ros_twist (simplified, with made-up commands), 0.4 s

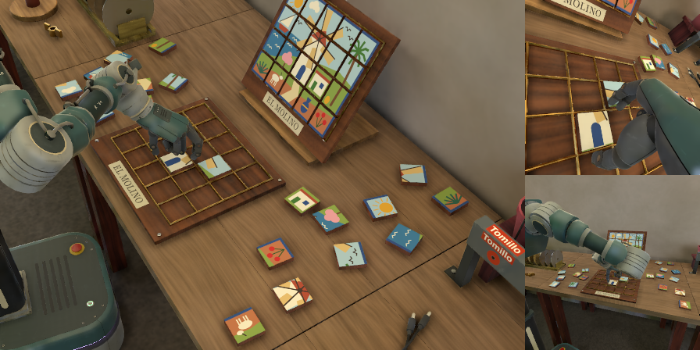R 411 -241 880, 0 0 -100, 90 -43 0, 72, tips 15 3 125, 24 90 126, 6 90 125, -10 40 66, -22 39 60. Base. Camera 203 -1277 1848, 27 65 -71, 93 -37 1

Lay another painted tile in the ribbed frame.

twist: {linear: {x: 0.000, y: -0.055, z: 0.011}, angular: {x: 0.00, y: 0.00, z: -0.13}}
gripper: {position: 0.072}
thumb: {thumb_x: 0.000, thumb_y: 0.000, thumb_z: 0.000}
index: {index_x: 0.000, index_y: 0.000, index_z: 0.000}
middle: {middle_x: 0.000, middle_y: 0.000, middle_z: 0.000}
ring: {ring_x: 0.000, ring_y: 0.000, ring_z: 0.000}
little: {little_x: 0.000, little_y: 0.000, little_z: 0.000}
cmd_vel: {linear: {x: 0.000, y: 0.000}, angular: {z: 0.000}}
